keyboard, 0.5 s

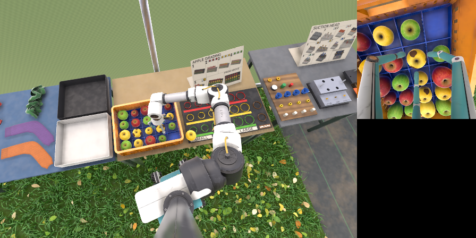R -134 1180 391, 0 100 0, -49 0 -87, 72, tips 0 -43 200, 36 21 200, -36 21 200. Base. Camera 1253, 0 93 36, 100 0 0

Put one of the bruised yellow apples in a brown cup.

> f16
